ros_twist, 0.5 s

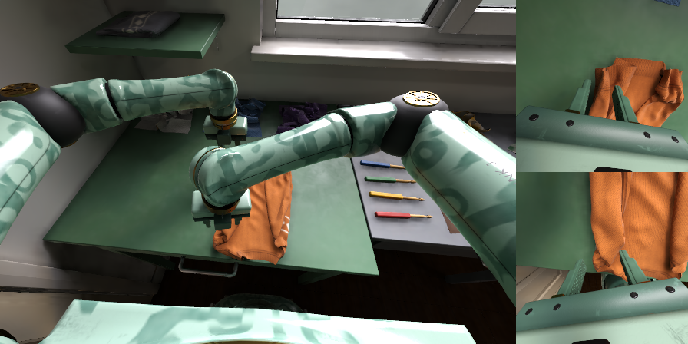R 334 98 829, 0 14 -99, 20 -97 -14, 58. L 560 109 829, 1 -1 -100, -1 -100 1, 37. Base. Head 3 55. Camera 182 4 1262, 57 3 -82, 5 -100 0

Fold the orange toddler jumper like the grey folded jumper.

right_twist: {linear: {x: 0.008, y: -0.006, z: -0.046}, angular: {x: -0.23, y: 0.01, z: -0.12}}
right_gripper: {position: 0.062}
left_twist: {linear: {x: 0.002, y: -0.005, z: -0.039}, angular: {x: 0.00, y: 0.00, z: 0.00}}
left_gripper: {position: 0.037}
cmd_vel: {linear: {x: 0.000, y: 0.000}, angular: {z: 0.000}}
head: {pan: 0.00, tilt: 0.00}
